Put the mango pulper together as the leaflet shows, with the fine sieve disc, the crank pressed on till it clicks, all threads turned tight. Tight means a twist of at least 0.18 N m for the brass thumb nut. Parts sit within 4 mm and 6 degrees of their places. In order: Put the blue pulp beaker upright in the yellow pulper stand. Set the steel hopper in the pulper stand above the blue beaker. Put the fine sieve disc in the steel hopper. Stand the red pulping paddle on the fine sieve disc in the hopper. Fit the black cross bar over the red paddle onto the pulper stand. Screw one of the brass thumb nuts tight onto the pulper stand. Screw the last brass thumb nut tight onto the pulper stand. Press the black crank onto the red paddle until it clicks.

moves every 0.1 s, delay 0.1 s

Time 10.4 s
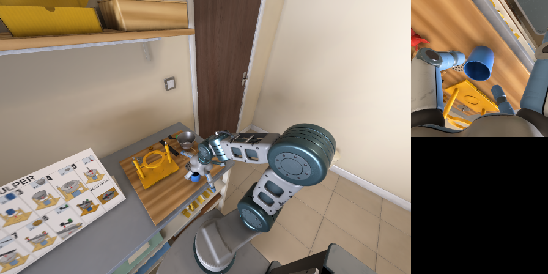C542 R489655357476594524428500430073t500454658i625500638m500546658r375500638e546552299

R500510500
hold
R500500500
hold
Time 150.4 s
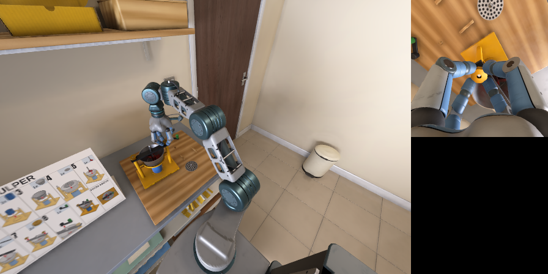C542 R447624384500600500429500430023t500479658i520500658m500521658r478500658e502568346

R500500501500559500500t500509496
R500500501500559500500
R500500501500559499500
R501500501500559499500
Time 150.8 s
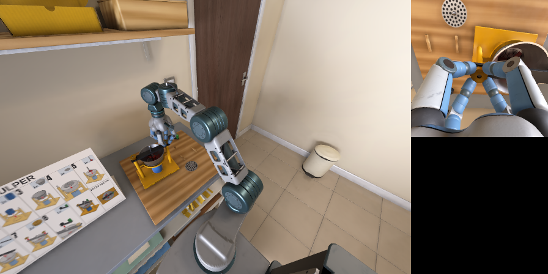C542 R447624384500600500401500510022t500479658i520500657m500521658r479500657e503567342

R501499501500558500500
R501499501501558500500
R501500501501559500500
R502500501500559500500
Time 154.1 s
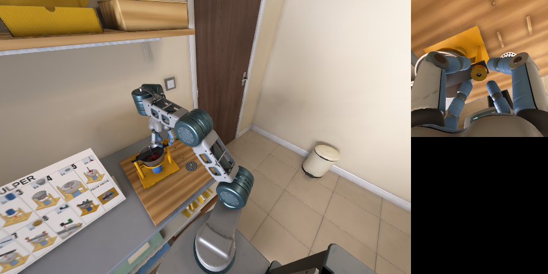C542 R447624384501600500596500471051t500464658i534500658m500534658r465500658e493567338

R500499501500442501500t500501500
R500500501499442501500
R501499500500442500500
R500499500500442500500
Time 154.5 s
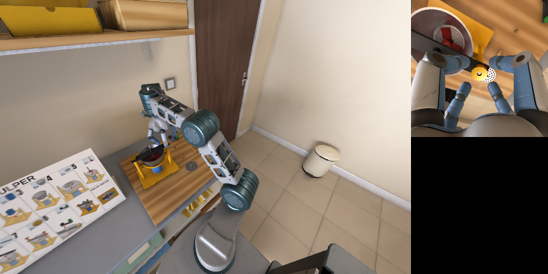C542 R447624384500600500589500546052t500464658i535500658m500536658r465500658e497567338

R500499500500442501500
R500499501499442501500
R500499501499442500500
R499499501500442500500
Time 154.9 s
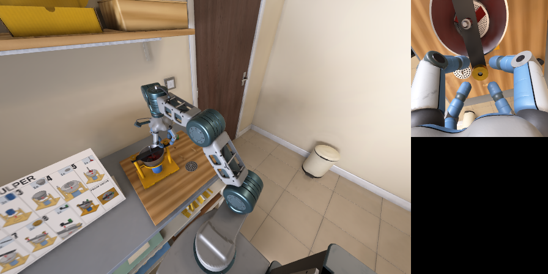C542 R447624384500600500522500598052t500465658i535500658m500536658r465500658e501567338

R499499501500442500500
R501499501500442500500
R500500501500442500500
R500501499500442500500
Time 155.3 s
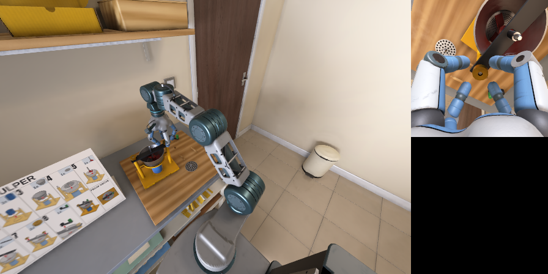C542 R447623385500600500439500579052t500465658i535500658m500536658r465500658e503568340

R499501499500442500500
R500501499499442500500
R500501500499442500500
R499500500500442500500
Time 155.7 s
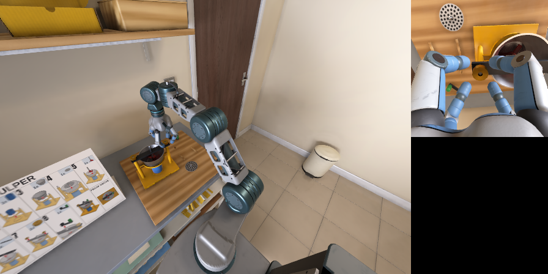C542 R447623385500600500400500505052t500465658i535500658m500536658r465500658e503568343

R500500500500442500500
R500500500500442500500
R500501500500442500500t500505500i495500500m500494500r505500500
R500501499500442499500
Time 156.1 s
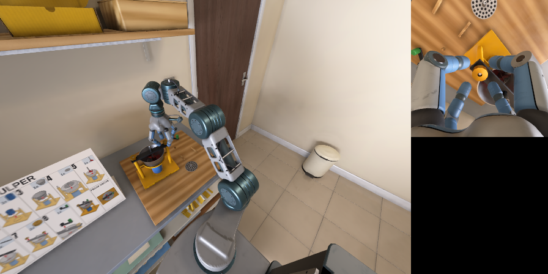C542 R447623384500600500432500426052t500465658i535500658m500536658r465500658e501567347

R500502500500444499500t500506500i495500500m500494500r505500500
R500504500499454500500t500502499i497500499m500496498r503500499e497502505
R501504500499467500500t500505498i492500497m500491497r508500497e501503501
R501502499500483500500t500502499i497500499m500496499r503500499
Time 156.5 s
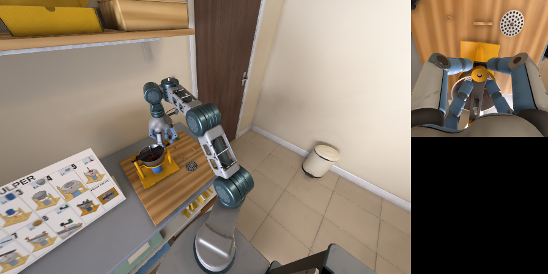C542 R447624384500600500506500400040t500471657i530500657m500529658r470500657e499568350

R499501500500495500500t500504499i494500498m500494498r506500498
Rt500506498i492500497m500492497r508500497
R500500500500500500500t500506498i491500497m500491497r509500497
Rt500501502i501500502m500505502r496500502
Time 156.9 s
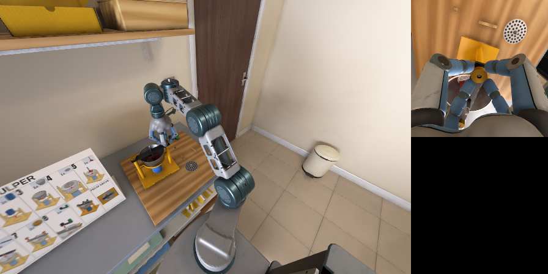C542 R447625384500600500521500402028t500475656i523500655m500523655r476500655e499569351

Rt500496502i504500502m500503501r497500502
R501499500500503500500t500499500i499500500m500497499r502500500
R500500500500513500500t500505498i492500497m500490497r509500497
R500500500500525500500t500507497i491500496m500489496r510500496
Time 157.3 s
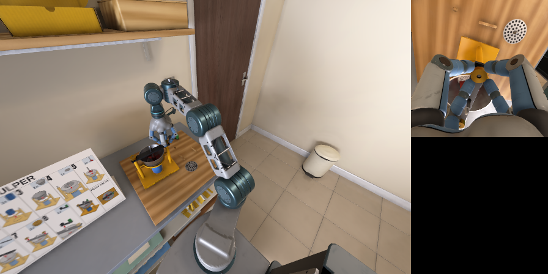C542 R447625384500600500520500402030t500475657i524500656m500524656r475500656e499568351

R500500500500538500500i492500497r509500496
R500500501500530500500
hold
hold
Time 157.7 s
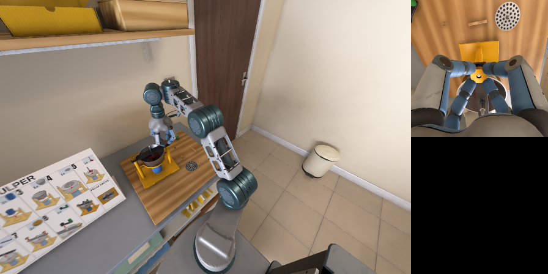C542 R447625384500600500478500403024t500478655i520500655m500521656r478500656e500569349

R500500500500500500500t500503499m500491496
hold
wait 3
R500500501500506500500
R500500501500513500500r508500497
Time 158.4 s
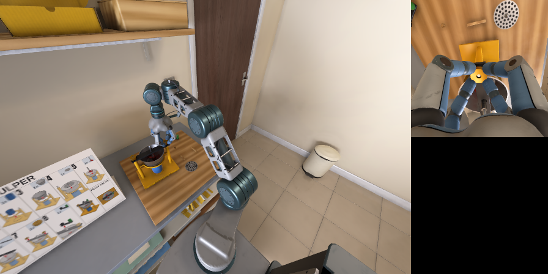C542 R447625384500600500475500403024t500478656i520500655m500521656r478500656e500568349

R500500501500515500500
R500500501500514500500
R500500501500509500500
hold
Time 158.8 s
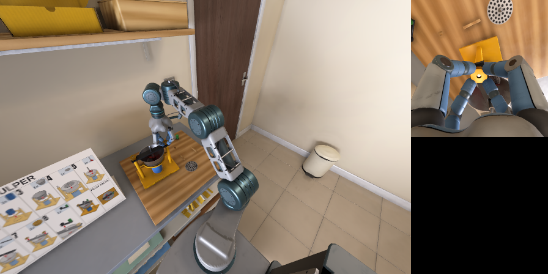C542 R447625384500600500456500410024t500478656i521500655m500521656r478500656e501568348

hold
R500500501500512500500
R500500501500525500500
R500500501500540500500
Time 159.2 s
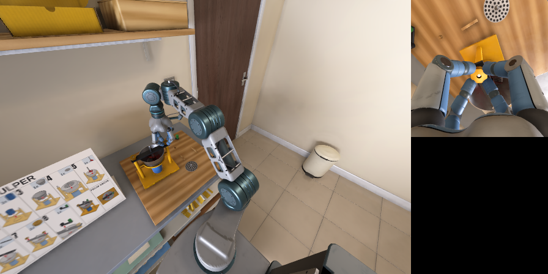C542 R447625384500600499440499420024t500478656i521500655m500521656r478500656e501568347

R500500501500551500500
R501500500501556500500
R501500500501557500500
R501500501500556500500
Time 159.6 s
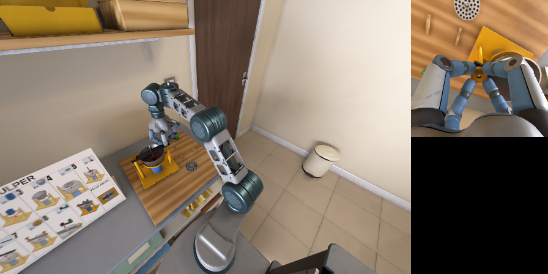C542 R447625384500600500401500486024t500478656i520500655m500521656r478500656e503569343

R501500501500556500500
R501500500500557500500
R501500500500557500500
R501500500500554500500
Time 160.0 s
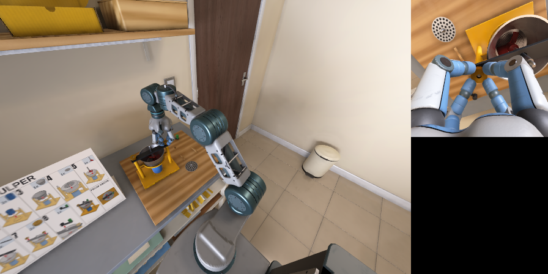C542 R447625384499600500417499556024t500478656i521500655m500521656r478500656e503569341

R501500500500552500500e493499493
R501500500500553500500
R501500500500555500500
R501500499500556500500
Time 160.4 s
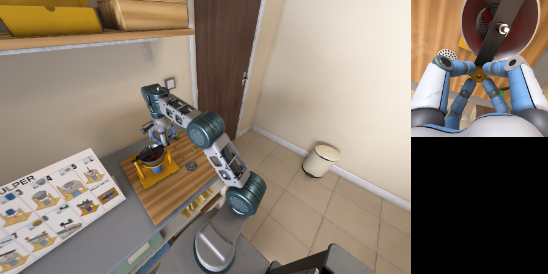C542 R447625385500600500482500598024t500478656i521500655m500521656r478500656e501569338

R501500499500556499500
R501500499500556499500
R501500499500556499500
R501500499501556499500
